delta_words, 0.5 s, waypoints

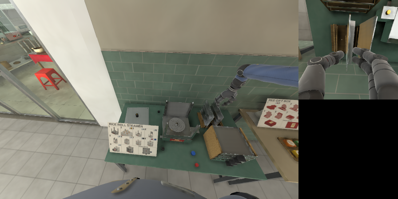R 673 710 623, -1 100 0, -99 -1 10, 24, tips 0 -24 176, 15 22 178, -15 22 178. Base. Camera 978, 0 71 70, 100 1 0

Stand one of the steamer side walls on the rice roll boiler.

R left 1 down 51 near 7t500500500i500500500m500500500 B500500500
